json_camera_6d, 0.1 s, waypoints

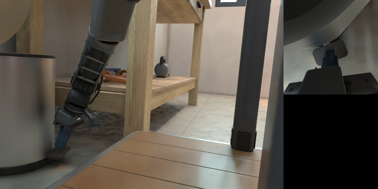R -261 159 776, -41 88 23, 30 -10 95, 0. Camera 337, 6 -99 -13
{"arm": {"position": [-0.261, 0.159, 0.776], "rotation": [-0.860, -0.458, 0.227, 0.305, -0.104, 0.947], "gripper": 0.000}}

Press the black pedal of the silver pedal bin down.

{"arm": {"position": [-0.250, 0.139, 0.773], "rotation": [-0.859, -0.458, 0.228, 0.307, -0.104, 0.946], "gripper": 0.040}}
